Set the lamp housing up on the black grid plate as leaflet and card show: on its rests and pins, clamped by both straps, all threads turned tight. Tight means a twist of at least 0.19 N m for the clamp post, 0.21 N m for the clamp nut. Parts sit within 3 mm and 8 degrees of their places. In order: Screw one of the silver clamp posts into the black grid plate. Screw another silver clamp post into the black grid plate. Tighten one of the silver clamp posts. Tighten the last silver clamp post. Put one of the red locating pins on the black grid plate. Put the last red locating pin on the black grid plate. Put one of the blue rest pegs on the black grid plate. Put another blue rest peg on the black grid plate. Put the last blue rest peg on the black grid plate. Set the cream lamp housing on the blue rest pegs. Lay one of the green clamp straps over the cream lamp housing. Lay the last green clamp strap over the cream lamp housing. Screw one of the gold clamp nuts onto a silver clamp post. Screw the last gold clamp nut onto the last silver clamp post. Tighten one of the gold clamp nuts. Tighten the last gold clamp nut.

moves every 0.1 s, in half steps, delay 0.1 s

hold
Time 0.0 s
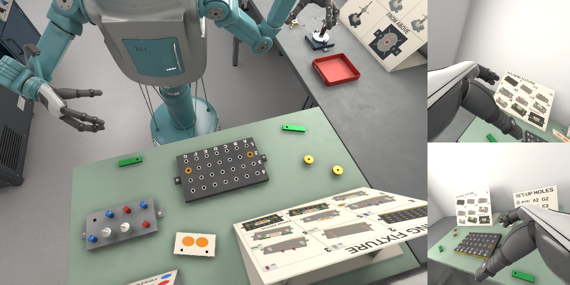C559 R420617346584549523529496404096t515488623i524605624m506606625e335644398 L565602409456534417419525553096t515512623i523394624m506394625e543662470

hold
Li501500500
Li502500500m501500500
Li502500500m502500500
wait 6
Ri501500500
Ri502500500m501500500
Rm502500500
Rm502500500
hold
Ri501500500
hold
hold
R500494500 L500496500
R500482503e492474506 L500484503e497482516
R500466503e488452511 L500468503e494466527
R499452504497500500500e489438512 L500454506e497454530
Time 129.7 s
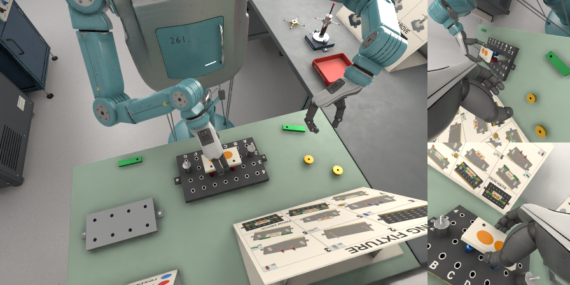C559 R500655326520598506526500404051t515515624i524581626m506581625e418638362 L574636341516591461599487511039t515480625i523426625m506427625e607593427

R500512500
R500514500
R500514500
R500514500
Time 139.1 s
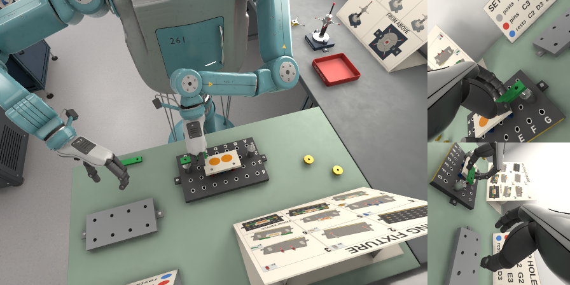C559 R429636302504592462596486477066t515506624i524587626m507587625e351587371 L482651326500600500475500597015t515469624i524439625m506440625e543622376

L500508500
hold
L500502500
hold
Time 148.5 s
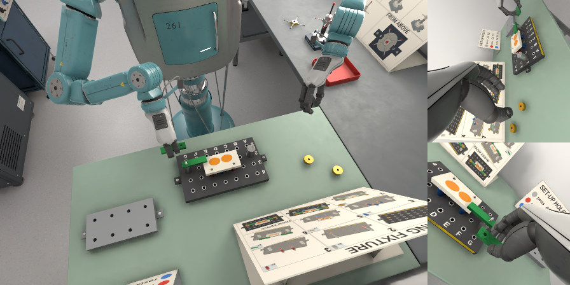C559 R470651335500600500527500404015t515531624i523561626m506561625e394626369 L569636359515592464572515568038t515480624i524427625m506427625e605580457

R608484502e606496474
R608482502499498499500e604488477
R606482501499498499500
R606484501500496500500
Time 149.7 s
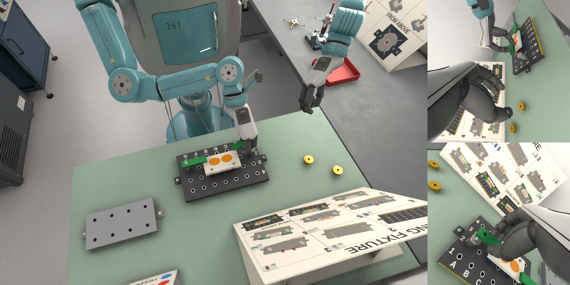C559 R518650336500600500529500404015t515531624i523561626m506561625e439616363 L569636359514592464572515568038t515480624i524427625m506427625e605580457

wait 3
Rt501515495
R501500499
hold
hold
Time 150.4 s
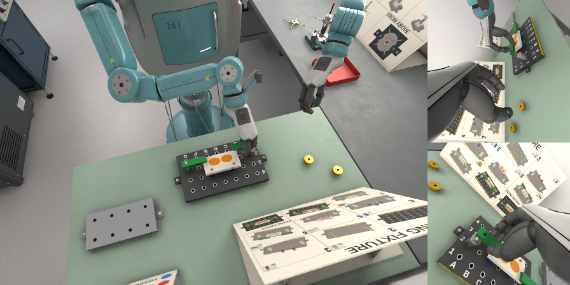C559 R518650335500600500529500404015t515531624i523561626m506561625e439616363 L569636359514592464572515568038t515480624i524427625m506427625e605580457

hold
R500502497
R500506494e497492495
R501506496e497488492
R501506499e497490492
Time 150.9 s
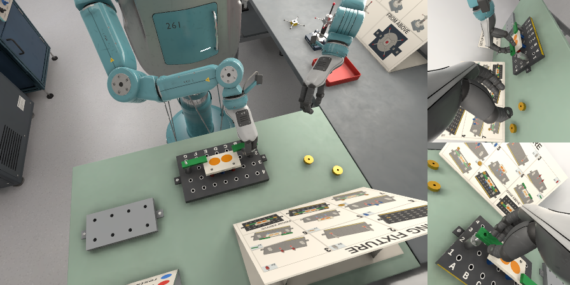C559 R518651335500600500529500404015t515531624i523561626m506561625e439614362 L569636359514592464572515568038t515480624i524427625m506427625e605580457

R500508500e498496496
R500508500
R500506500
hold
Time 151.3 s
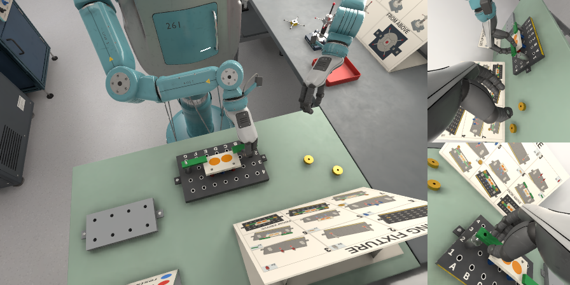C559 R519652335500600500529500404015t515531624i523560626m506561625e438614362 L569636359514592464572515568038t515480624i524427625m506427625e605580457

hold
hold
R500504500
R500508500
R500512500
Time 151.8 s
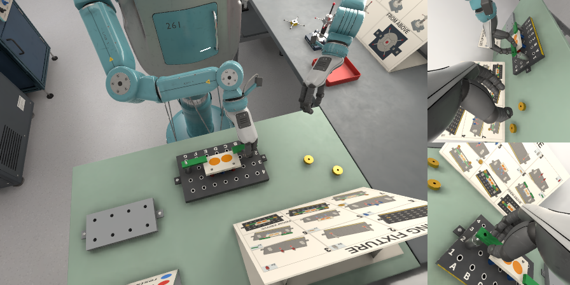C559 R519653335500600500529500404015t515531624i523560626m506561625e438615362 L569636359514592464572515568038t515480624i524427625m506427625e605580457

R500514500
R500514500
R500514500
R500512500
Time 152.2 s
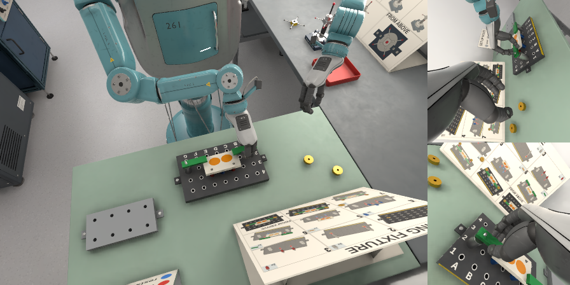C559 R519656335500600500529500404015t514531624i523560626m506561625e438616363 L569636359514592464572515568038t515480624i524427625m506427625e605580457

R500510500
hold
R500502500
hold
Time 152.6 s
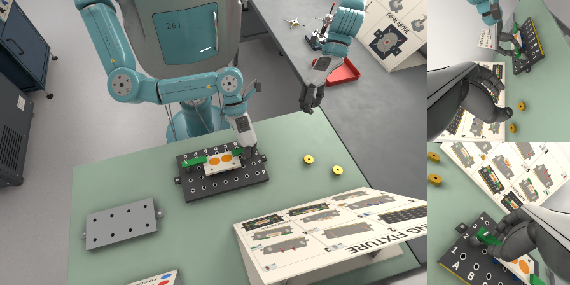C559 R519657335500600500529500404015t514531624i523560626m506561625e438616363 L569636359514592464572515568038t515480624i524427625m506427625e605580457

hold
Rt501508498i500495499m500496499 L509512492504494504500
R500500500t500501500i500499500m500499500 L519526485509486508500
R500500500t500499500i500501500m500501500 L528538477512480511500
Rt500499500i499502500m500502500 L535544473515476513500
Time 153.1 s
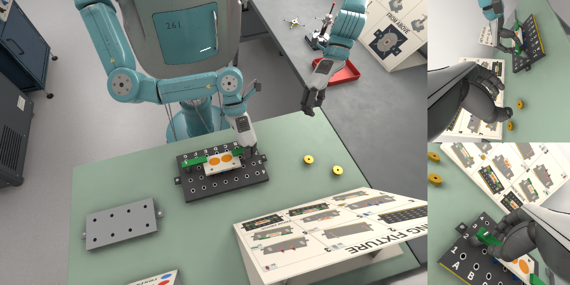C559 R519657335500600500529500404017t514529624i524561626m506561625e438616363 L572639357513594469567515573038t515480624i524427625m506427625e605581454

Rt500498500i500502500m500503500 L538548470516472515500
R500496500t500498500i500503500m500503500 L538548470516472515500
R497474500t500492500i500510500m500509500 L538550472516472512500
R489452498499496499500i500510500m500509500 L538548472516472512500
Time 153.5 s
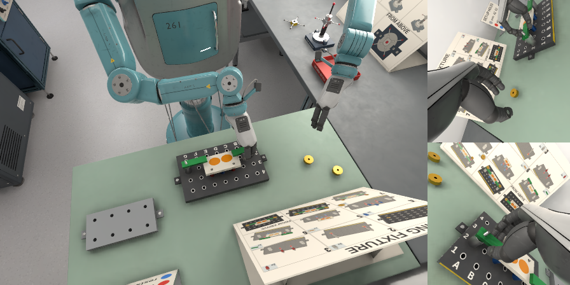C559 R518657335500600500529500404023t514527624i524564626m506565625e438616363 L579650351507598483550511586038t515480624i524427625m506427625e604585445

R461450492494488497500t501495500 L538548470518472510500
R431462487490480493500t501498500e408496471 L537548471516474509500
R407474481485472492500 L530540476513478506500
R397482480484468491500 L522528482510482504500
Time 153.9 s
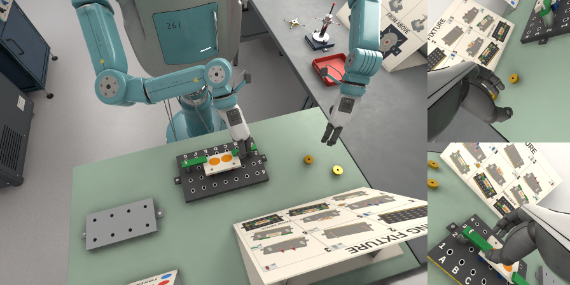C559 R509647332504600494539493408037t515521624i524573626m506573625e421615358 L587660346502600496531503595038t515480624i524427625m506427625e602589436

R393486482485466492500 L512516489506490503500
R391486481486466495500e353478508
R393486479489468501500e361462515 L501500501
R391486478490468505500e372452523
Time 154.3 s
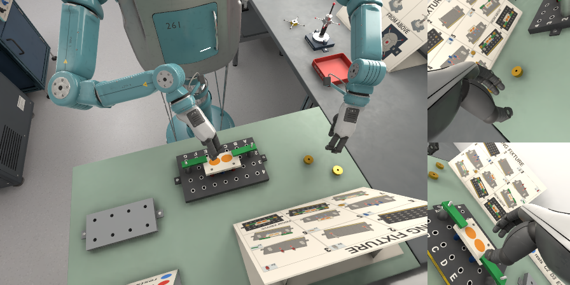C559 R486644328511598484560481422038t515521624i524573626m506573625e390611359 L589663344500600500525500597038t515480624i524427625m506427625e601590434

R391486478493468507500
R392486476493468510500
R395486479491468510500
R397486480488468511500
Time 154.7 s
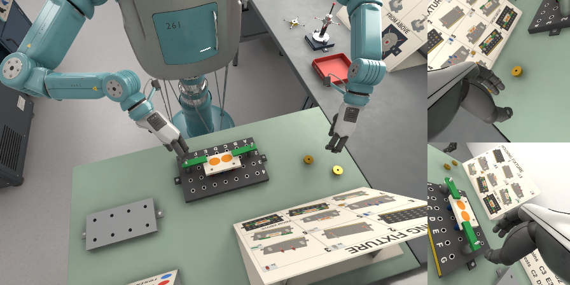C559 R463641323509598480577481440038t515521624i524573626m506573625e367599367 L589663344500600500525500597038t515480624i524427625m506427625e601590434

R398486482484470512500
R400488480480472514500
R401490481480472514500
R406490483478472513500
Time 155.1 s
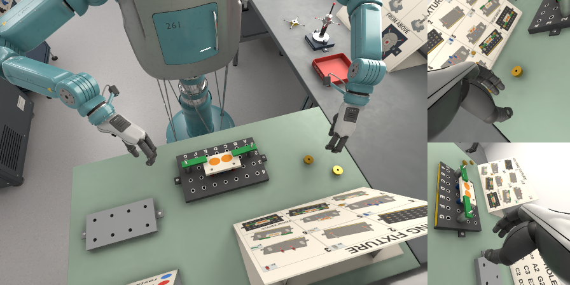C559 R442638319506595469590482461038t515521624i524573626m506573625e352588378 L589663344500600500525500597038t515480624i524427625m506427625e601590434

R420490485479476511500
R438494488485482508500
R466496493492490506500
hold
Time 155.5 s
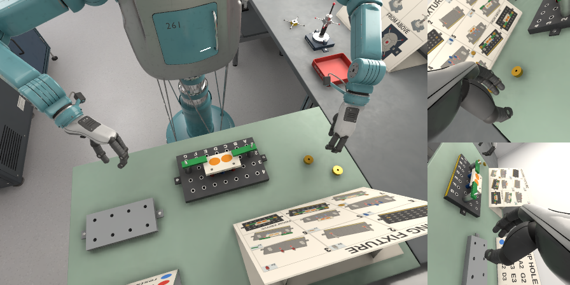C559 R426636316506591458596483477038t515521624i524573626m506573625e347583386 L589663344500600500525500597038t515480624i524427625m506427625e601590434

hold
hold
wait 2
L501500499
hold
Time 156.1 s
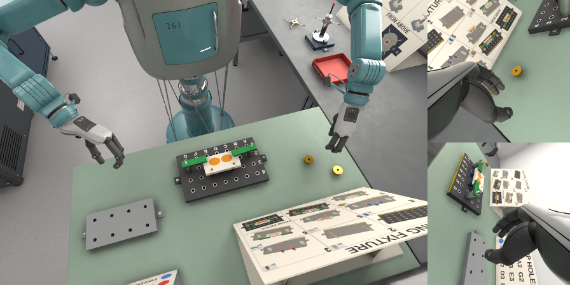C559 R426636315505591458596485478038t515521624i524573626m506573625e347583386 L589663344500600500525500597038t515480624i524427625m506427625e601590434

hold
hold
B505500500
B517500500
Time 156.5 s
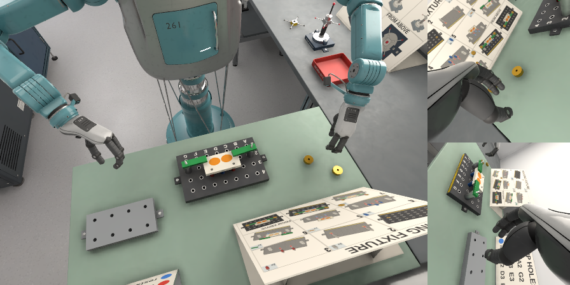C559 R426635315505590458596484478038t515521624i524573626m506573625e347583385 L589663344500600500525500597038t515480624i524427625m506427625e601590434

R500502497 B529499501
B534499501
B528499500
B513500500
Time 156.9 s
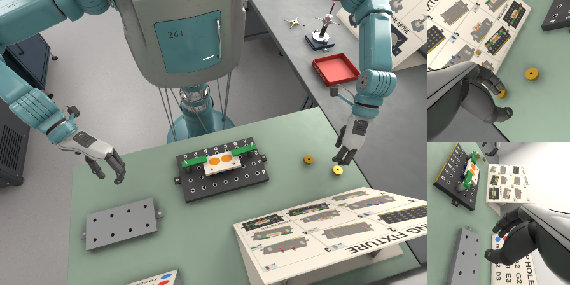C559 R429636302505591458596485478038t515521624i524573626m506573625e350583373 L593664331500600500525500597038t515480624i524427625m506427625e604591421

hold
hold
hold
hold
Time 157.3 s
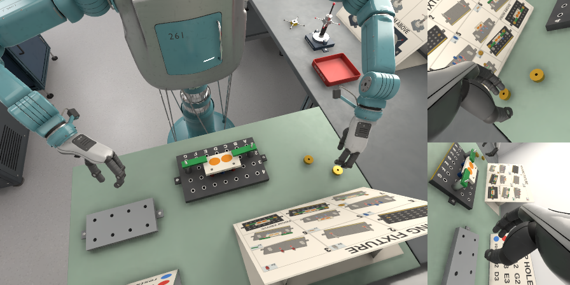C559 R429636302505590458596485478038t515521624i524573626m506573625e350583372 L593663331500600500525500597038t515480624i524427625m506427625e604590421

hold
hold
hold
hold
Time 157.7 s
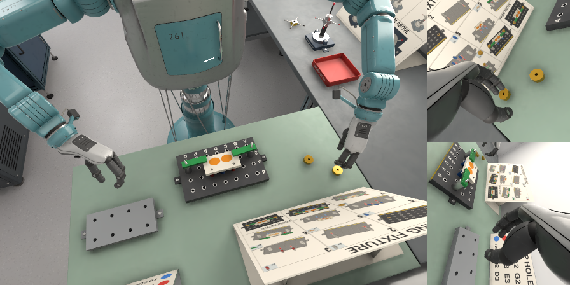C559 R429636302505591458596485478038t515521624i524573626m506573625e350583372 L593663331500600500525500597038t515480624i524427625m506427625e604590421

L507500474
L511500448
L511500437
L512500444
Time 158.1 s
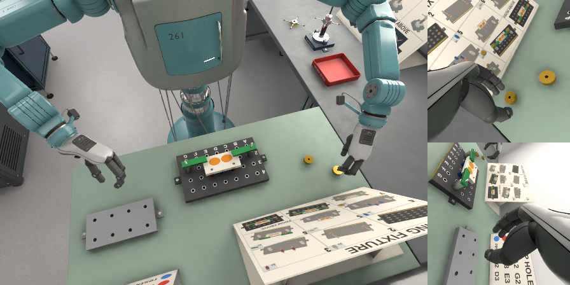C559 R429636302505591458596485478038t515521624i524573626m506573625e350583372 L595663322500600500525500597038t515480624i524427625m506427625e601593413

L508500467
L502500489
hold
hold
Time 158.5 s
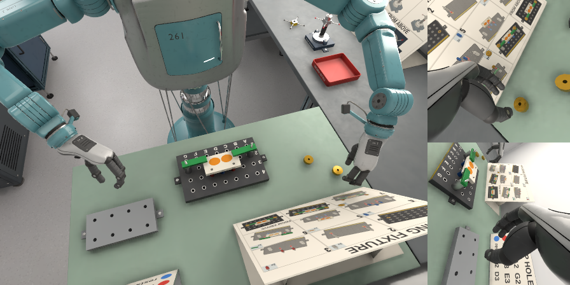C559 R429636302505591458596485478038t515521624i524573626m506573625e350583372 L596663318500600500525500597038t515480624i524427625m506427625e599594409

hold
hold
L501500501
hold
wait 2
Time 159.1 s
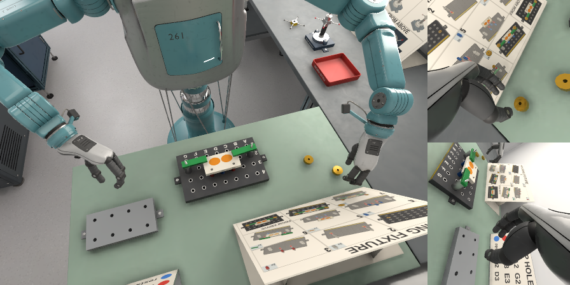C559 R429636302505591458596485478038t515521624i524573626m506573625e350583372 L596663318500600500525500597038t515480624i524427625m506427625e599594409

L490506515
L480514525
L483524522
L491532513
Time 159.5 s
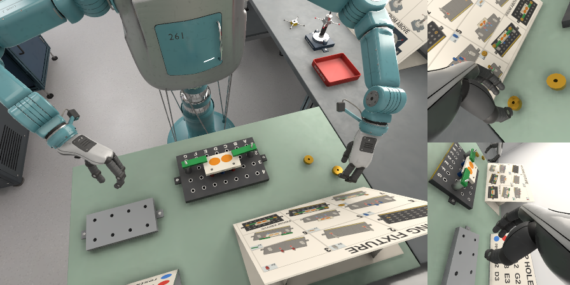C559 R429636302505590458596484478038t515521624i524573626m506573625e350583372 L593666322500600500525500597038t515480624i524427625m506427625e600594412

L496536504
L499534501
L500520500
L500508500
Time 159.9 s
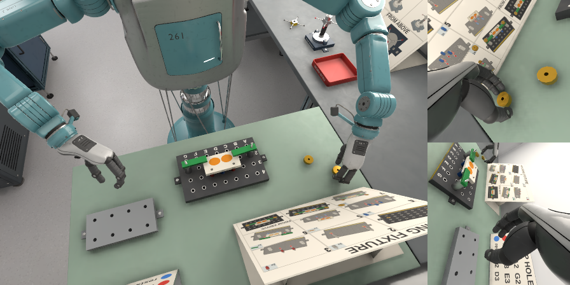C559 R429636302505591458596485478038t515521624i524573626m506573625e350583372 L593672323500600500525500597038t515480624i524427625m506427625e599597412

hold
hold
Lt500498500i500502500m500503500
Lt500496500i500504500m500505500
Li500504500m500505500
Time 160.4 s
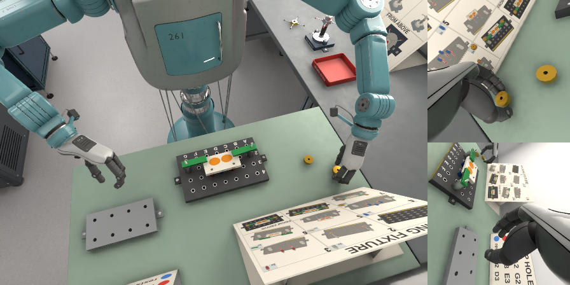C559 R429636302505591458596485478038t515521624i524573626m506573625e350583372 L593672323500600500525500597034t515478624i524429625m506429625e599597412

Lt500496500i500504500m500505500
Li500504500m500505500
Lt500497500i500504500m500505500
Lt500497500i500504500m500506499
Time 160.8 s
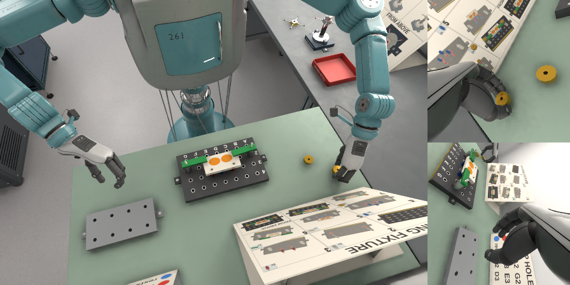C559 R429636302505591458596485478038t515521624i524573626m506573625e350583372 L593672323500600500525500597026t515475624i524434625m506435626e599597412

Lt500501500i500504500m500500499
Li500504500
Lt500499500i499500500m500501500
Lt501492499i499501499m500505499
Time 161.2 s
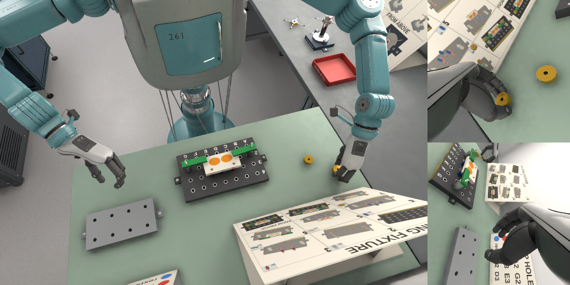C559 R429636302505591458596485478038t515521624i524573626m506573625e350583372 L593672323500600500525500597025t515476624i524437626m506435625e599597412

Lt501487497i499504498m500507498
L500496500t501490498i500504499m500505498
L497474500t501489498i500504499m500506498
L492450500e512470508
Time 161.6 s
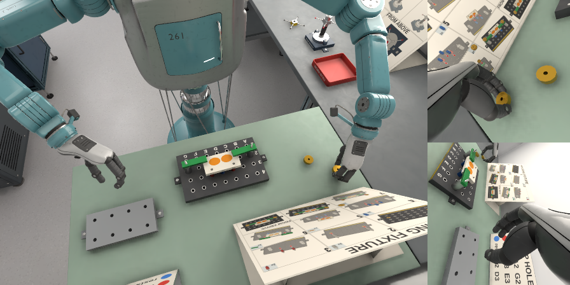C559 R429636302505591458596485478038t515521624i524573626m506573625e350583372 L592670323500600500525500597022t516474624i524437625m507436625e600596412

L477438501i499505499e515460508
L457436500t500488497e512466508
L433450500t500487496i499506498m499507497
L414466501t500485496m499508497
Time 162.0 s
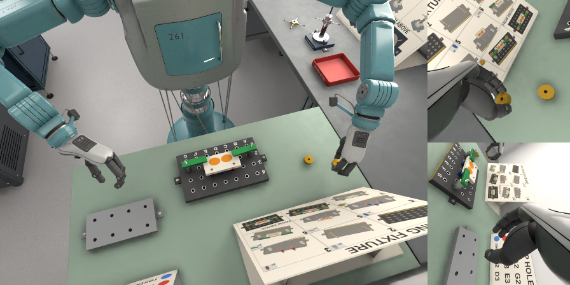C559 R429636302505591458596485478038t515521624i524573626m506573625e350583372 L584658323500600500525500597022t515473624i524437625m507436625e602590414

L400480501i499506498
L394484499
L392486500
L392486500
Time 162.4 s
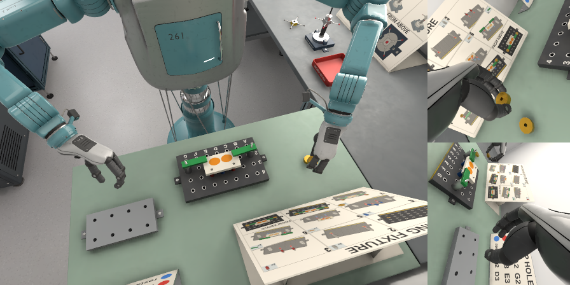C559 R429636302505591458596485478038t515521624i524573626m506573625e350583372 L562654323500600500525500597021t515473624i524437625m506436625e600590409

L392486500e476506457
L392486500e473504452
L392486500
L392486500
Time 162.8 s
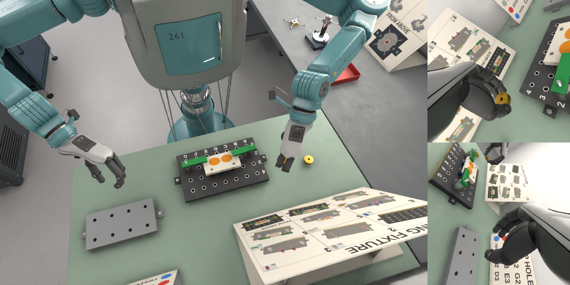C559 R429636302505591458596485478038t515521624i524573626m506573625e350583372 L539652323500600500525500597021t515473624i524437625m506436625e594592400

L392486500
L392486500
L392486500e443506441
L394486502e437502441
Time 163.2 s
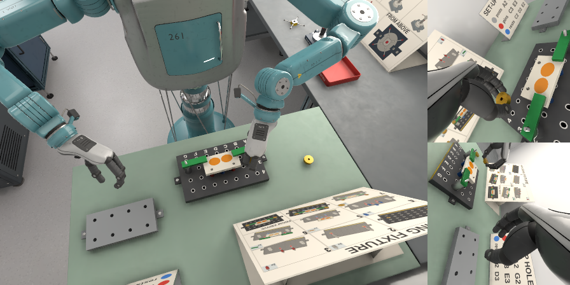C559 R429636302505591458596485478038t515521624i524573626m506573625e350583372 L516649323500600500525500597021t515473624i524437625m506436625e584595387

L394486502e430504443
L392486500e423506448
L392486500e418504451
L394488502e414502455
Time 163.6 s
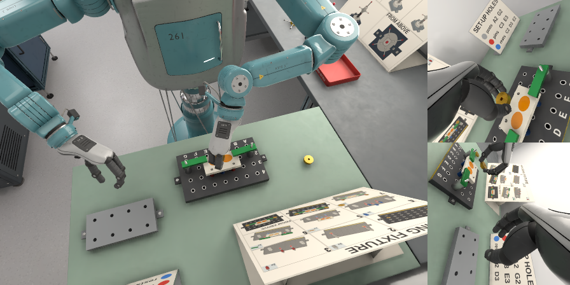C559 R429636302505590458596485478038t515521624i524573626m506573625e350583372 L494646323500600500525500597021t515473624i524437625m506436625e568595376

L397492502e414502461
L405496501
L438516501
L470532500
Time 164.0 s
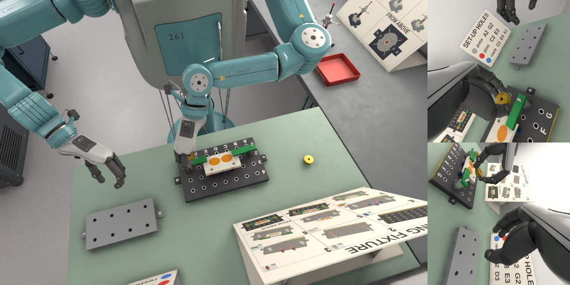C559 R429636302505591458596485478038t515521624i524573626m506573625e350583372 L475646323500600500525500597021t515473624i524437625m506436625e551597370

L492526500
hold
hold
hold
L499504499
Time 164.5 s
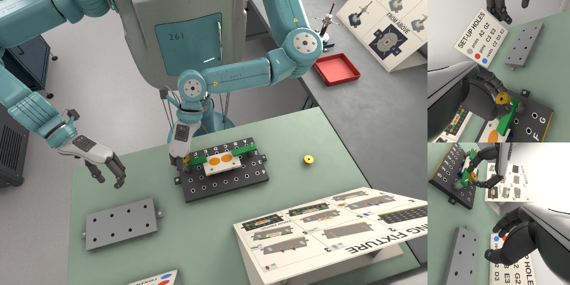C559 R429636302505591458596485478038t515521624i524573626m506573625e350583372 L474649323500600500525500597021t515473624i524437625m506436625e550599370

L499508499
L499508499
L500506500
L500506500
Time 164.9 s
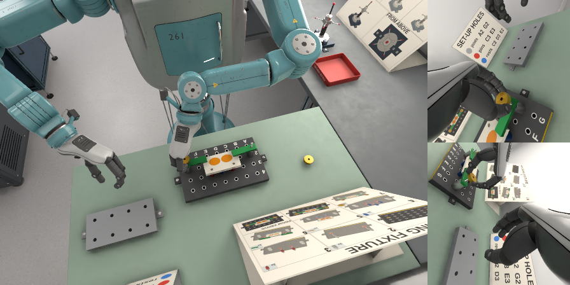C559 R429636302505591458596485478038t515521624i524573626m506573625e350583372 L473651323500600500525500597021t515473624i524437625m506436625e550600370

L500506500
L500504500
hold
hold
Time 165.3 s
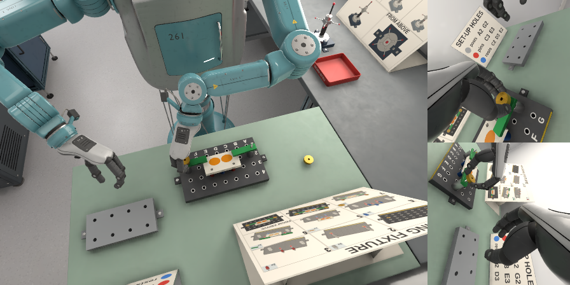C559 R429636302505591458596485478038t515521624i524573626m506573625e350583372 L473652323500600500525500597021t515473624i524437625m506436625e550600370

L500504500
L500508500
L500510500
L500508500
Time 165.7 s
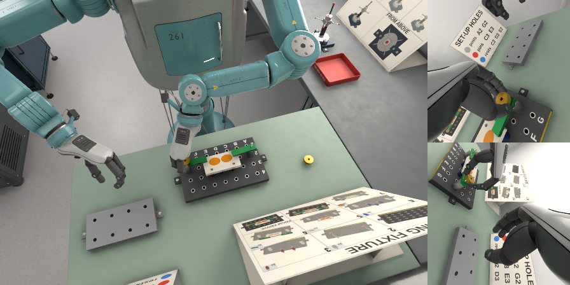C559 R429636302505591458596485478038t515521624i524573626m506573625e350583372 L473653323500600500525500597021t515473624i524437625m506436625e550601371

L500506500
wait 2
Lt500493498i499502499m500504498
L500500500t500499500i500500501m500501500
Lt500501500i500499500m500499500
Lt500501500i500498500m500498500
Lt500502500m500498500
L501498499t500502500i500497500m500497500
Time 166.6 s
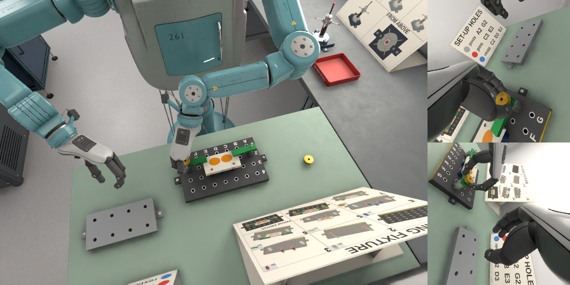C559 R429636302505591458596485478038t515521624i524573626m506573625e350583372 L473653323500600500525500597026t515476624i524435625m506434625e550601371

L503476500t500506500i500493500m500492500
L510454501496498502500t500504500i500493500m500493500e515474495
L537456504486494504500t500502500
L567472506478490507500
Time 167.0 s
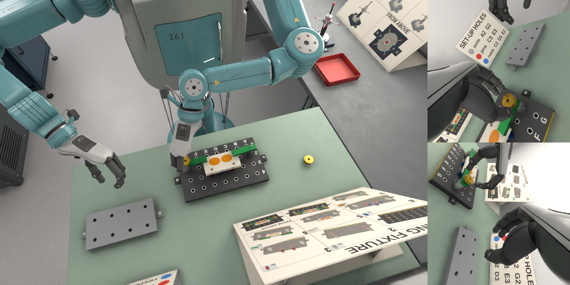C559 R429636302505590458596484478038t515521624i524573626m506573625e350583372 L477646323499600495523505597038t515480624i524428625m506427625e554598371

L588490509471488509500i500499500
L598502510467486510500
L600506511467486510500e593524567
L601506510469486510500e586518572
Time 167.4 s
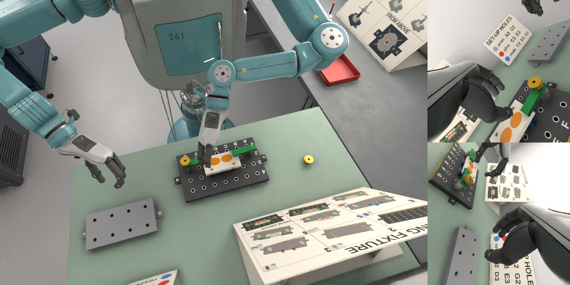C559 R429636302505590458596484478038t515521624i524573626m506573625e350583372 L496645324493596472513529595038t515480624i524427625m506427625e574602382

L604506510476486506500e576512574
L605506508483484501500e568504571
L608506508490482499500e559492566
L611506505496482496500e554484562
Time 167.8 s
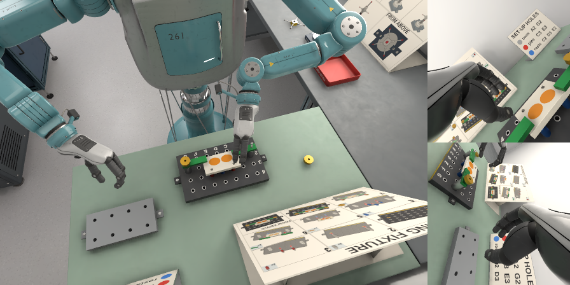C559 R429636302505590458596484478038t515521624i524573626m506573625e350583372 L519646326495591459501542591038t515480624i524427625m506427625e589603397

L611504505501482496500e549478560
L609504504507482495500e543472554
L606504504514484499500e537466549
L605502500523484502500e533458541
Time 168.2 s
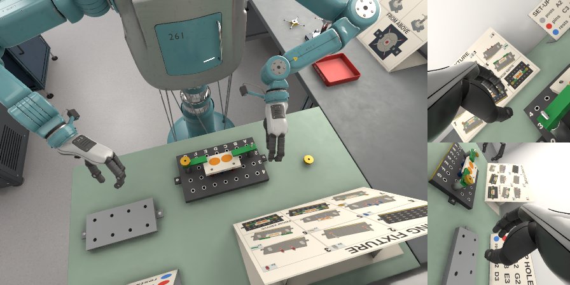C559 R429636302505590458596484478038t515521624i524573626m506573625e350583372 L542647327502593463491537592038t515480624i524427625m506427625e598597409

L603502498530484503500e526452528
L600502499534484504500
L594506500534486507500
L586514499532488507500
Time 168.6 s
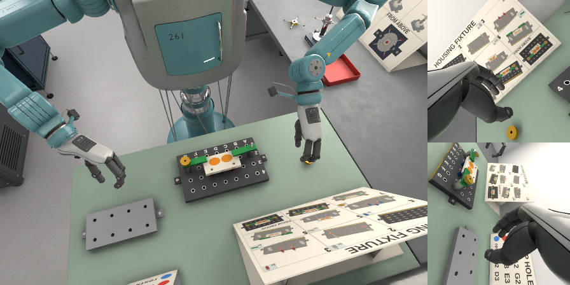C559 R429636302505590458596484478038t515521624i524573626m506573625e350583372 L563648328502599485479515597038t515480624i524427625m506427625e603588415

L568536499526490504500
L549556499520492502500
L527564500
L510560501503498500500
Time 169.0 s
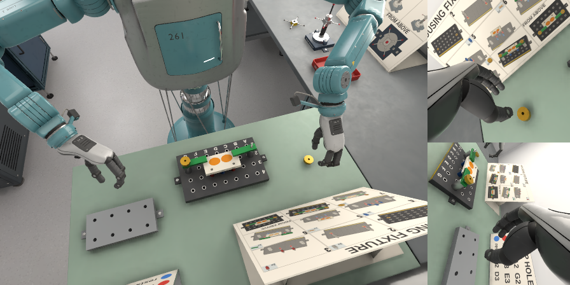C559 R429636302505591458596485478038t515521624i524573626m506573625e350583372 L574658328500600500474500597038t515480624i524427625m506427625e602589414

L501538501
hold
hold
hold
